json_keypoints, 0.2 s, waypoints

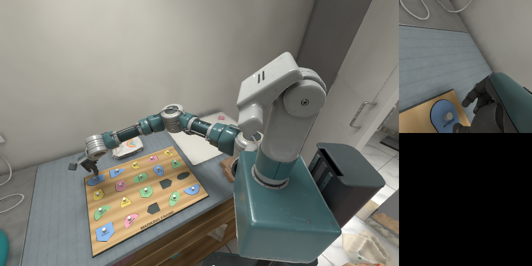R 741 -245 75, 1 -4 -100, 94 -35 2, 16, tips 15 25 124, 15 69 126, 6 43 74, -10 40 66, -21 39 60. Base. Camera 198 282 735, 6 -80 -60, -100 -9 2
{"arm": {"points": [740.3, -240.4, 194.5, 724.1, -238.8, 74.3, 757.9, -251.2, 74.9], "thumb": [14.6, 25.1, 124.4], "index": [15.0, 69.1, 125.9], "middle": [6.4, 43.1, 74.0], "ring": [-9.9, 40.0, 66.0], "little": [-21.1, 39.3, 59.9]}, "base": [0.0, 0.0, 0.000]}

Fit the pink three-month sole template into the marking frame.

{"arm": {"points": [737.2, -243.0, 196.3, 722.1, -240.7, 76.0, 755.4, -253.0, 76.8], "thumb": [14.8, 25.1, 124.4], "index": [14.9, 68.8, 125.8], "middle": [6.1, 43.3, 73.4], "ring": [-9.9, 40.0, 65.8], "little": [-20.8, 39.3, 59.9]}, "base": [-25.1, -18.6, 0.000]}
